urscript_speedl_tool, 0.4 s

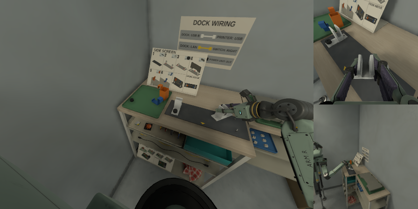R 347 393 391, -27 67 69, 93 -1 38, 32. Base. Head 23 42. Camera 1346, 0 68 74, 100 0 0

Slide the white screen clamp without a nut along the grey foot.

speedl(in_tool([-0.013, 0.052, -0.019, -0.83, -0.02, 0.75]), a=5)
rq_move(214)
set_base([0.000, 0.000, 0.000])
set_head([0.00, 0.00])
